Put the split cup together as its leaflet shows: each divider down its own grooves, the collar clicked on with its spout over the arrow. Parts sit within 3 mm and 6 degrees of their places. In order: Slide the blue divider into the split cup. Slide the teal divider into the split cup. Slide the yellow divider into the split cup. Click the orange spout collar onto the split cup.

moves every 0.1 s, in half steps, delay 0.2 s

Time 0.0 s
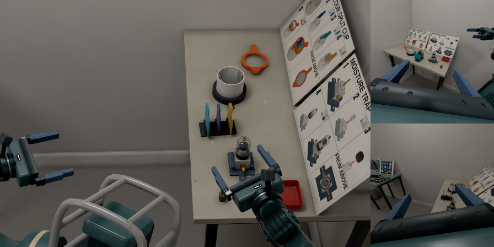C548 R534763459463512592590480539110e602806377 L428779474588516544543511410110e359842453

hold
B500501499
B501502497
B502505494
B504508490
B505510486
B506512483
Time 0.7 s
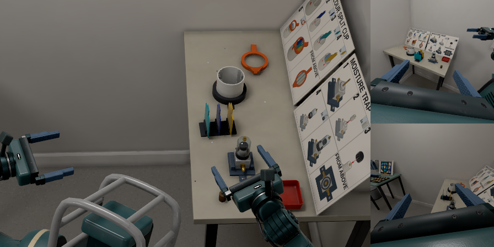C548 R534763459464512593590480538110e600806376 L429779475589516543541511410110e359842456

B506515480
B507518478
B509519475
B510521471
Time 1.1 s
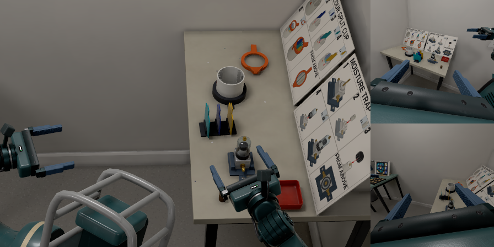C548 R533763459469512594592480533110e594806372 L429779481591516538536511407110e358842467

B511523468
B512526466
B513528464
B513529461
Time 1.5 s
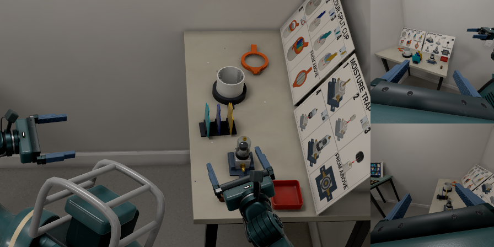C548 R532763460478512597595480524110e584806367 L430779491594516529528511405110e358842484

B514530459
B515532457
B516534455
B517535454
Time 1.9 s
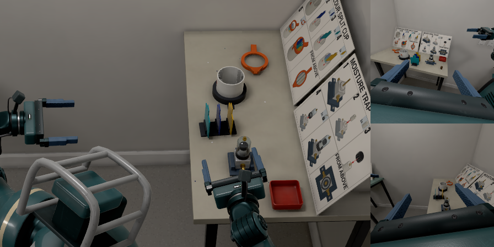C548 R530763460490512599597480513110e570806362 L432779504597516518516511402110e360842506

B517536452
B518536451
B518537450
B518538449
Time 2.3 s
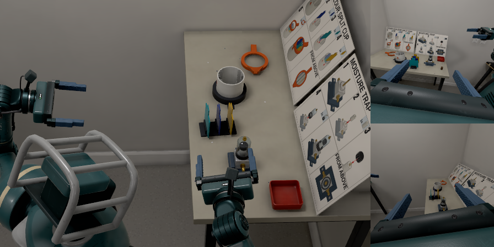C548 R527763462504512599598480499110e553806359 L437779519599516504502511401110e366842532

B518539448
B519539448
B519539447
B519539447
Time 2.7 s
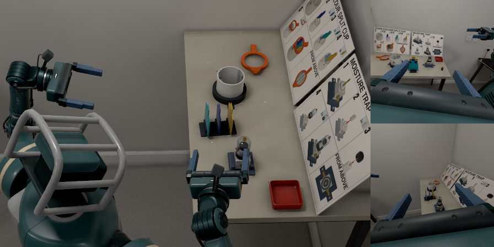C548 R525763464519512597597480483110e534806358 L445779534598516488486511402110e377842558

B519539447
B519539448
B519538449
B518537450
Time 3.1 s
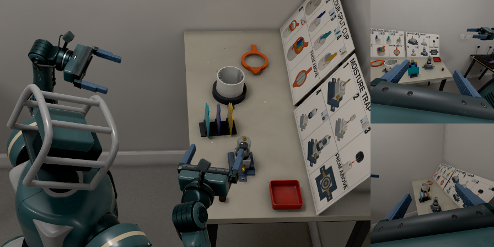C548 R523763466535512593593480468110e515806360 L455779549595516473471511405110e392842583

B517537450
B517536451
B517535453
B516534455
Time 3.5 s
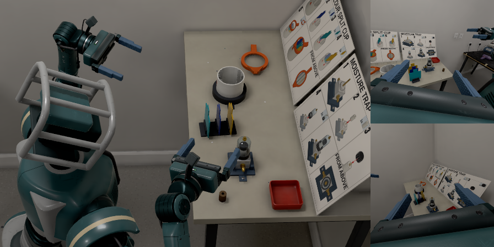C548 R522763468549512587587480454110e498806365 L467779560589516458457511411110e410842604

B515533456
B515531458
B514530460
B513528463
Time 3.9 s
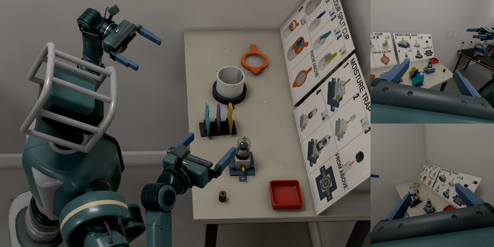C548 R521763471560512579580480443110e483806371 L479779569583516447445511417110e428842620

B512526466
B511524468
B510522470
B509520473
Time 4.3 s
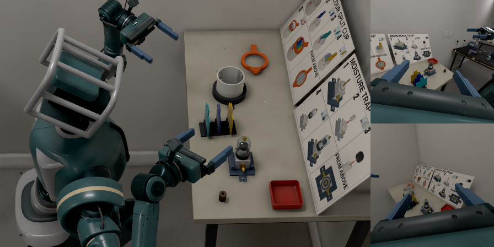C548 R520763473568512572573480434110e472806378 L490779575576516438436511424110e444842631

B508518476
B507516479
B506513482
B505511486
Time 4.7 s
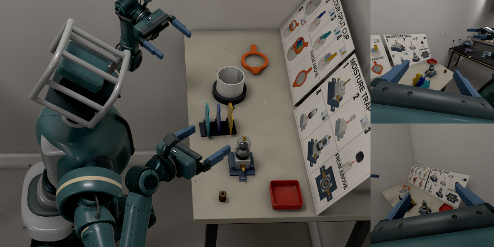C548 R520763474574512566567480429110e465806383 L498779579571516432430511429110e456842637

B504509489
B503506492
B502503495
hold
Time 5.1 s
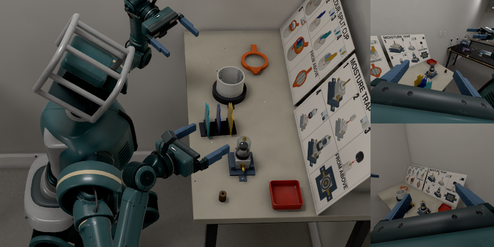C548 R520763475577512563564480426110e461806386 L502779581568516429427511432110e462842640

hold
hold
L513494495506504503494
L529488489513506507483
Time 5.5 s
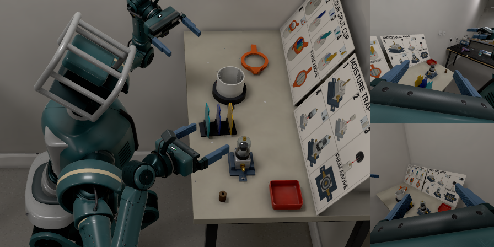C548 R520763475577512563564480426110e461806386 L503779580568516429427511433110e462842640

L540486484519510510500
L546484481523512512486
L550488481523512514500e510406521
L548494481523510514500e542430499
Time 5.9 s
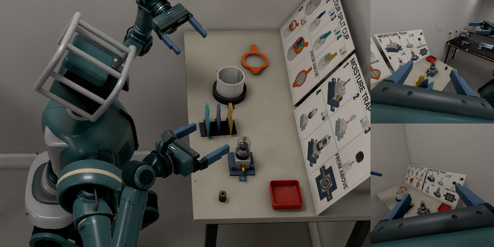C548 R520763475577512563564480426110e461806386 L511777577561531427421514440084e461826647

L549502477525512513489e569448479
L547510473527514515500
L543520470529514515486
L539528470529514515500
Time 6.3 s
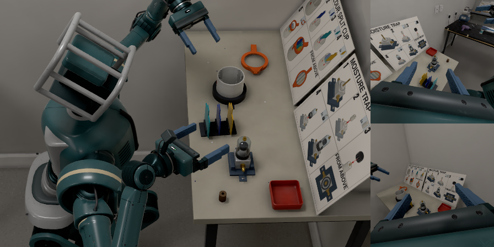C548 R520763475577512563564480426110e462806386 L522777572549551430414515451071e474813644

L535538474527514515486
L531546477527514515500
L524554478529514515486e535486474
L520560480529514515500e516478484
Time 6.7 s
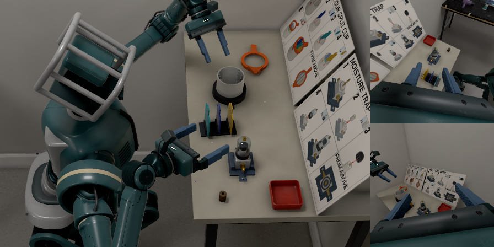C548 R520763475577512563564480426110e462806386 L529785566535570438408513464048e486809635

L514568485528514517488e507476493
L509574491526512517500e505482494
L501580492527514515496e505488494
L494584495527514515500e502496498
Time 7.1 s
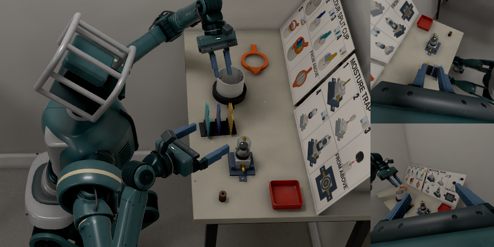C548 R520763475577512563564480426110e462806386 L533800562519586452403508476028e489804633

L492578499525512515500e504502496
L492564499521510510500e509502491
L494544499515508508500e502498498
L498522500e496490504
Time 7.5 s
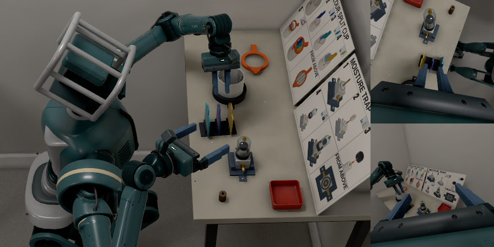C548 R520763475577512563564480426110e461806386 L531816562506594468401502486024e490804632

L500506502
L500502502
L500500500502500500500
hold
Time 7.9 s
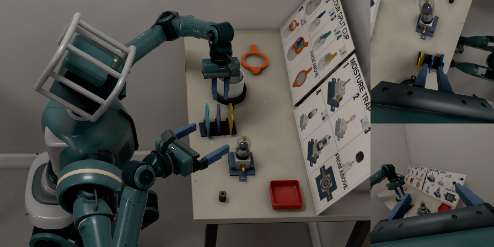C548 R520763475577512563564480426110e462806386 L531819562504595471401500488024e490803632

hold
L500500500
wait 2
L498516496
L499534492500502500497
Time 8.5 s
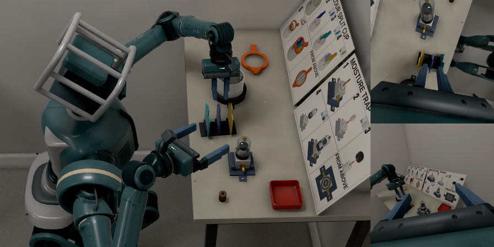C548 R520763475577512563564480426110e462806386 L531819562504596471401500488024e490803632

L501544492500504500500
L501544494498502500497
L500540496
L500530500500500500500
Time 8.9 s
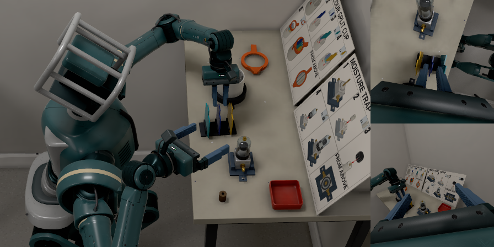C548 R520763475577512563564480426110e462806386 L531828560503596471401500490018e490807633

L500516500
hold
hold
hold
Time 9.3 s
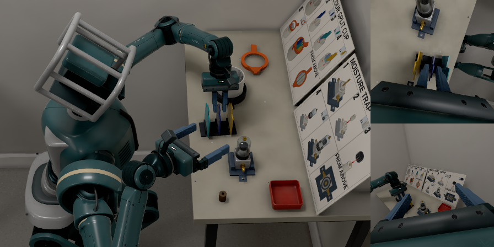C548 R520763475577512563564480426110e462806386 L531832560503596471401500490018e489809633

L500480500
L500460500
L500448500
L498450500500502500505
L498468500
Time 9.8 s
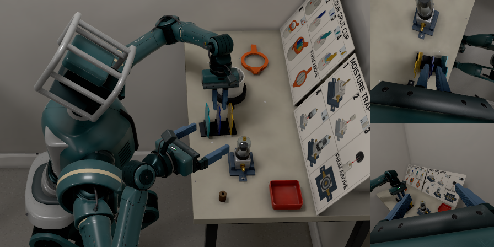C548 R520763475577512563564480426110e462806386 L531826560503596471401500490018e490806632

L500488500500500502504
L500498500
L500500500500500500500
L500502500
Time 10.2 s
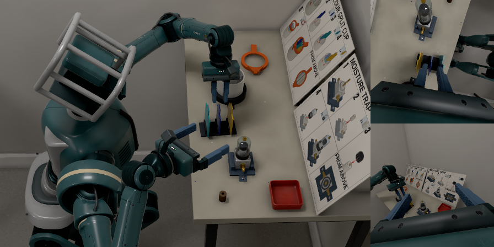C548 R520763475577512563564480426110e462806386 L531821560502596471400500490024e491804631

L500502500
hold
hold
L500514500
L502530500500500500496
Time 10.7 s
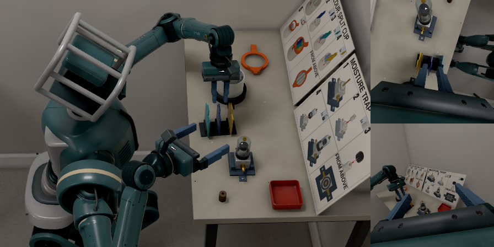C548 R520763475577512563564480426110e462806386 L531821560503596471400500490024e491804631

L502540500
L500540500500500500496
L500536500
L500528500
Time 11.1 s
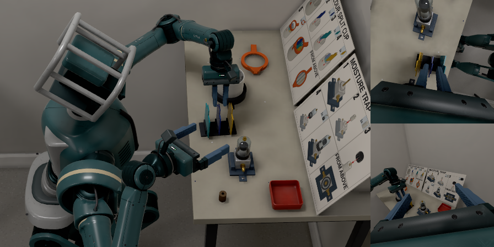C548 R520763475577512563564480426110e462806386 L531827560503596471400500490018e490807632

L500516500
hold
hold
hold
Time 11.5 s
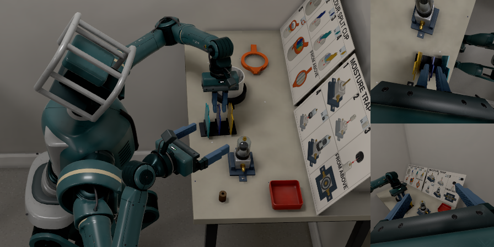C548 R520763475577512563564480426110e462806386 L531832560503596471400500490018e489809633

L500478500
L500458500
L500448500
L500450500500500500505
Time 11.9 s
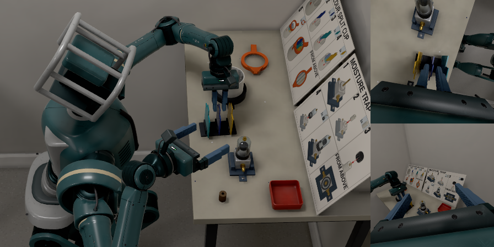C548 R520763475577512563564480426110e462806386 L531828560503596471400500490018e490807632

L500468500
L500488500500500500504
hold
hold
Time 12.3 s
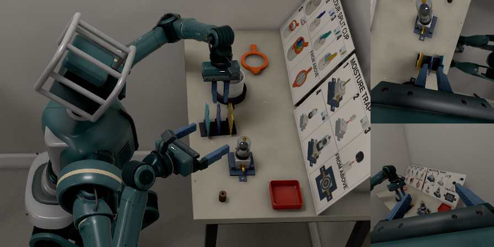C548 R520763475577512563564480426110e462806386 L531821560503596471400500490024e491804631

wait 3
L500516500
L500530500500500500496
L500538500e491512509
L500538500e491512509
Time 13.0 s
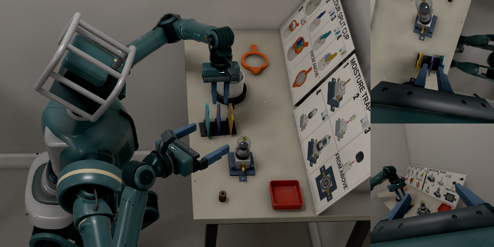C548 R520763475577512563564480426110e462806386 L531824560503596471400500490021e491806631

L500534500e493512507
L500528500
L500516500
L500506500500500500497
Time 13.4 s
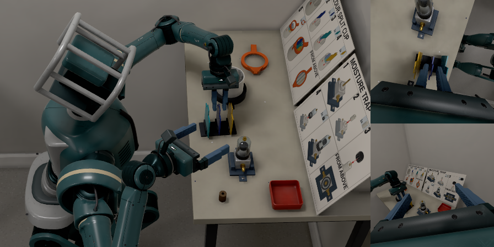C548 R520763475577512563564480426110e462806386 L531831560503596471400500490020e489808633

L500500500
hold
hold
hold
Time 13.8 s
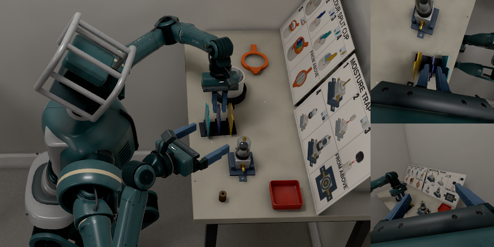C548 R520763475577512563564480426110e462806386 L531832560503596471400500490017e489808633

L500500500500500500483
hold
hold
hold
hold
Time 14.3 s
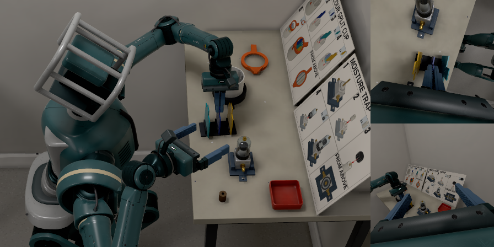C548 R520763475577512563564480426110e462806386 L531832560503596471400500490002e489808633

hold
L500486500
L500462500
L500434500
L500410500
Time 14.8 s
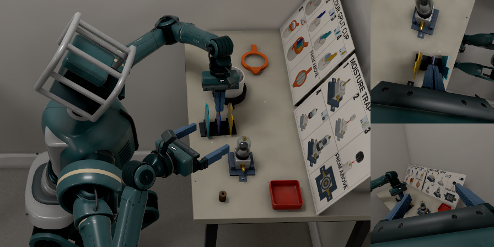C548 R520763475577512563564480426110e462806386 L531828560503596471400500490002e490807633

L500398502500498500500e508436485
L501398508500492500500e495418489
L504420519500482500500e484434500
L509462531500472500500e476468514
